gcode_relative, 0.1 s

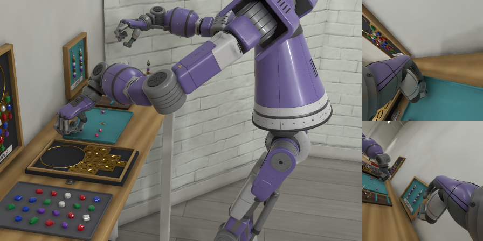R 614 -134 155, 26 62 -74, 30 68 67, 8, tips 17 31 106, 18 64 108, 6 43 74, -10 40 66. L 531 362 4, 5 9 -99, -54 -83 -11, 1, tips 17 -34 106, 19 -57 107, 6 -44 72, -10 -41 64. Base. Camera -265 1495 729, 32 -84 -44, -93 -37 4

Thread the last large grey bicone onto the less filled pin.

T1 G91 G1 X0.0 Y0.0 Z0.0 A0.0 B0.0 C0.0 S8.0
T2 G91 G1 X-0.5 Y-3.3 Z8.2 A-0.2 B-0.4 C-0.5 S0.4
T2 M100 (middle) 0.0 -0.1 -1.7
T2 M100 (ring) 0.0 -0.1 -1.7
